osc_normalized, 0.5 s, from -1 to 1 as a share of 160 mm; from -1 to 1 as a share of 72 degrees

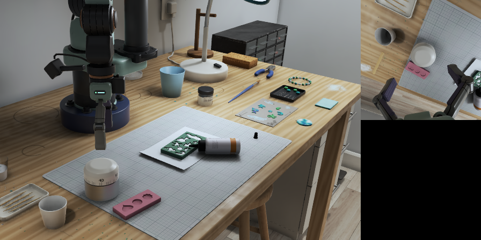R 217 256 877, 6 8 -99, -77 -63 -10, 92. Camera 688 749 1226, -74 -53 -42, -59 80 4

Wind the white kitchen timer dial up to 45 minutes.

[0.021, -0.023, -0.114, -0.042, 0.017, 0.311, -1.00]
